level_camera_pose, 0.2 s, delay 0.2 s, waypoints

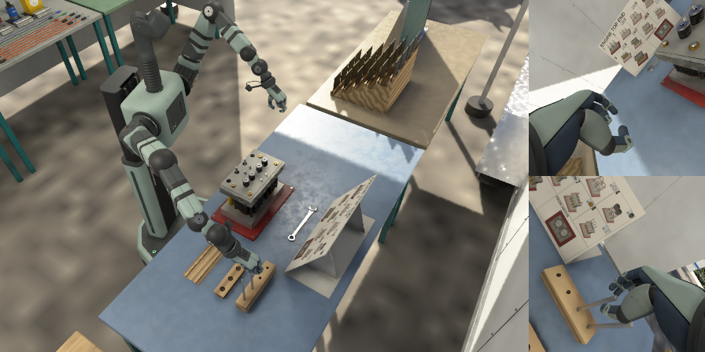R -63 1250 722, 2 100 0, 95 -2 -31, 24, tips 13 21 104, 20 57 105, 5 57 105, -8 34 56. L 39 1147 1434, 0 100 0, -82 0 57, 14, tips 14 -21 90, 14 -59 91, 5 -36 62, -8 -34 56. Base. Camera 1428, -1 74 68, 100 1 0
R484812431502600500595498469024t500500500i500500500m500500500r500500500 L510787609500600500418500557014t500500500i500500500m500500500r500500500 B500500500

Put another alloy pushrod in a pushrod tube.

R484812431503600500595497470023t500501500m500499500r500500501 Li500500501
